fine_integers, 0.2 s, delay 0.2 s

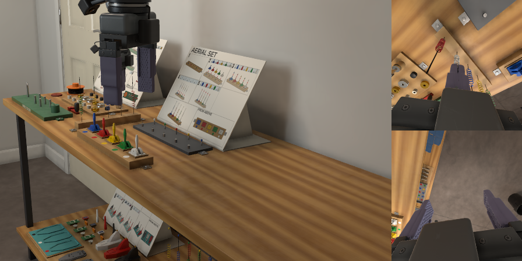R 522 -226 1100, 0 0 -100, 0 -100 0, 94. L 11 561 912, 0 0 -100, 16 -99 0, 0. Base. Camera 928 -904 1268, -38 88 -29, 92 40 2
52245,-22602,109965,-31416,-1,-1,9400,1086,56118,91206,31306,2444,-20,38,0,0,0

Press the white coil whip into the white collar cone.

52244,-22601,109967,-31416,-2,-1,9400,2607,54354,95224,31313,2451,-16,0,-1,-1,-1
